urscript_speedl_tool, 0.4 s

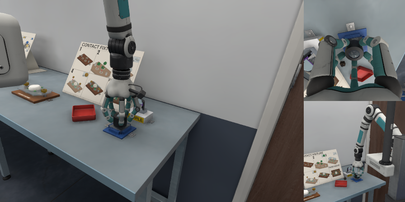R -89 313 592, 0 100 -1, -100 0 9, 53, tips 0 -34 147, 32 -10 147, 20 28 147, -20 28 147, -33 -11 147. Base. Camera 370, 3 38 93, 100 -8 0

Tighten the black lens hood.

speedl(in_tool([-0.001, 0.001, 0.007, 0.00, 0.00, 0.26]), a=5)
rq_move(204)
set_thumb([0.000, 0.017, -0.005])
set_index([-0.020, 0.006, -0.008])
set_middle([-0.013, -0.017, -0.008])
set_ring([0.012, -0.016, -0.007])
set_little([0.021, 0.006, -0.007])
set_base([0.000, 0.000, 0.000])
